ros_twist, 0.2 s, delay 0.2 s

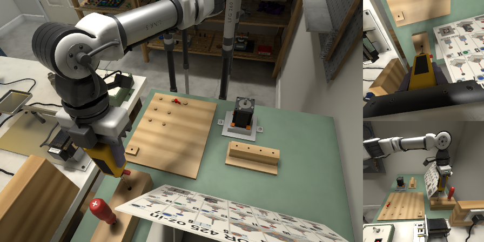R 945 28 234, 17 1 -98, -1 100 1, 42. Base. Camera 1103 255 612, -58 -23 -78, -29 96 -7

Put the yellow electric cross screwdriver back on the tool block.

twist: {linear: {x: -0.022, y: 0.009, z: -0.018}, angular: {x: 0.00, y: 0.00, z: 0.00}}
gripper: {position: 0.032}
cmd_vel: {linear: {x: 0.000, y: 0.000}, angular: {z: 0.00}}
